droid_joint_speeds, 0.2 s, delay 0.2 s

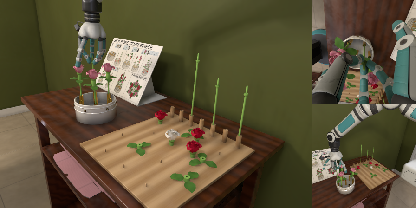R joints -37 57 72 4 51 78, 578 405 223, -4 4 -100, 72 -69 -6, 9, tips 0 -12 146, 89 -29 145, 8 10 146, -7 10 146, -90 -29 145. Torso joints 839. Base. Camera 135 -471 418, 63 69 -37, 75 -66 3

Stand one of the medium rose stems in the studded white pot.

[0.00, 0.00, 0.01, 0.00, 0.00, 0.00, 1.00, 0.000, 0.000, 0.000, 0.000, 0.000, 0.000, 0.000, 0.000, 0.000, 0.000, 0.000, 0.000, 0.005, 0.001, 0.005, 0.000, 0.000, 0.000, 0.00]
